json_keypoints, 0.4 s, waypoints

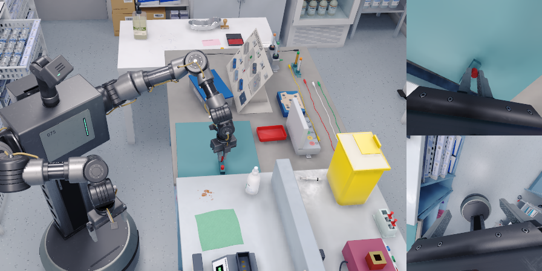R 556 -99 253, 0 0 -100, 0 -100 0, 110. L 467 552 57, 0 0 -100, 32 95 0, 14. Base. Camera 1319 -423 1532, -49 49 -72, 68 74 4
{"right": {"points": [556.0, -99.2, 372.5, 556.0, -34.4, 252.5, 555.9, -164.4, 252.6]}, "left": {"points": [467.2, 552.1, 177.1, 473.0, 568.2, 57.1, 461.9, 535.7, 57.1]}, "base": [0.0, 0.0, 0.000]}

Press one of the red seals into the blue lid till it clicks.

{"right": {"points": [554.9, -99.6, 373.5, 554.9, -34.7, 253.4, 554.8, -164.7, 253.5]}, "left": {"points": [421.8, 596.7, 220.9, 425.5, 605.8, 100.9, 419.1, 586.8, 100.9]}}
